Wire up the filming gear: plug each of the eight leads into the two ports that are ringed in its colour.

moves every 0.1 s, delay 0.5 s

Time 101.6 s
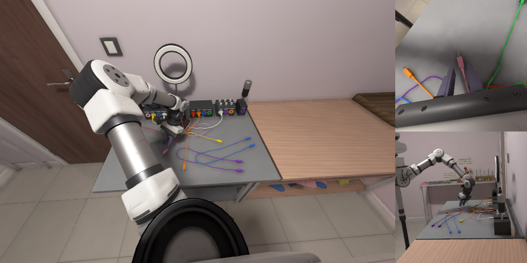C548 R457642355467585459422500563026e448536315

R498510497e503502504
R499506499e501501502
hold
hold
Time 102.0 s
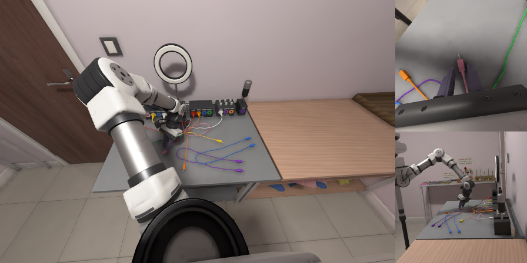C548 R455647353468585457420500560026e451535316

R500499500500500500474
hold
R500500500
hold
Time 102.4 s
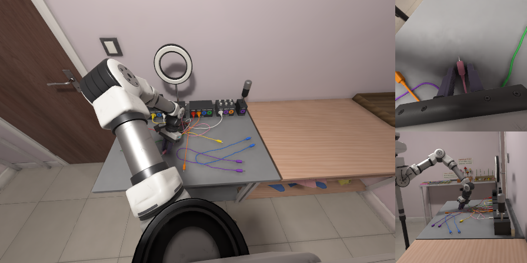C548 R455650352469585457419500559026e452536317

hold
hold
hold
hold
R500491501500502500500e496497495
